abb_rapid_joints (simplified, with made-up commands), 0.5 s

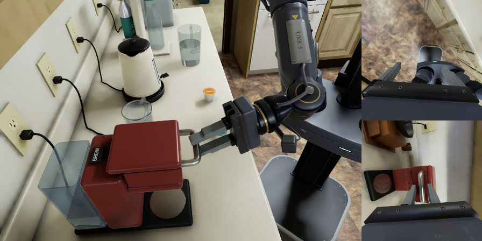R joints -19 36 7 93 -110 67 28, 647 -182 241, 81 -53 -25, 18 -19 97, 30. L joints -10 -2 18 82 -18 110 24, 318 202 363, 0 0 -100, 0 -100 0, 110. Torso joints 529. Camera 884 17 612, -50 -51 -70, -67 74 -7
T_ROB_R: MoveAbsJ [-18.5,36.0,6.8,93.1,-110.2,67.1,27.6], v10, fine, tool0;
T_ROB_R: g_MoveTo 30.1;
T_ROB_L: MoveAbsJ [-10.1,-2.3,18.3,81.5,-17.9,109.6,23.6], v10, fine, tool0;
T_ROB_L: g_MoveTo 110.0;
Set_torso [529.0];

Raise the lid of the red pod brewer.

T_ROB_R: MoveAbsJ [-17.5,36.7,6.3,91.2,-110.6,65.4,26.7], v30, fine, tool0;
T_ROB_R: g_MoveTo 9.1;
